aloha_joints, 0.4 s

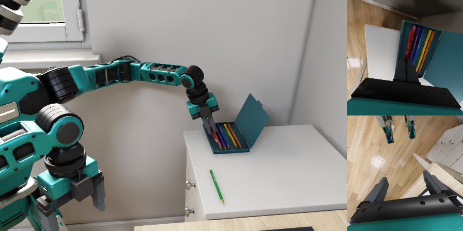R joints 100 13 -85 93 -80 97 -99, 409 10 133, 0 0 -100, 0 100 0, 94. L joints 124 106 -118 104 68 -83 -44, 345 598 45, 25 26 -93, 65 67 36, 7. Torso joints 20. Camera 834 -219 598, -55 69 -47, 78 63 0
[2.169, 1.843, -2.052, 1.808, 1.183, -1.443, -0.775, 0.07, 1.750, 0.228, -1.480, 1.626, -1.388, 1.690, -1.724, 1.00, 0.020]

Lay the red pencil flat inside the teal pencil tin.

[2.162, 1.843, -2.059, 1.802, 1.182, -1.429, -0.775, 0.00, 1.750, 0.228, -1.480, 1.627, -1.388, 1.690, -1.724, 1.00, 0.020]
